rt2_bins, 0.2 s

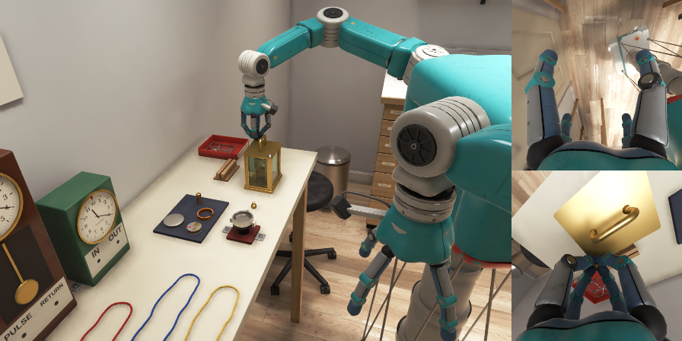R 494 -337 141, 1 0 -100, 99 -16 1, 6, tips 0 -10 122, 9 0 122, 0 10 123, -10 0 123. L 299 341 234, 0 0 -100, 40 -91 0, 126, tips 0 73 123, 73 0 123, 0 -73 123, -73 0 123. Base. Camera 473 663 604, 2 -86 -51, -100 -1 -3

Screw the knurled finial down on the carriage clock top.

0 128 128 128 130 128 39 255 128 129 127 126 128 127 128 127 127 129 128 127 128 128 128 128 128 128 0 128 128 128 128 128 128 128 128 128 128 128 128 128 128 128
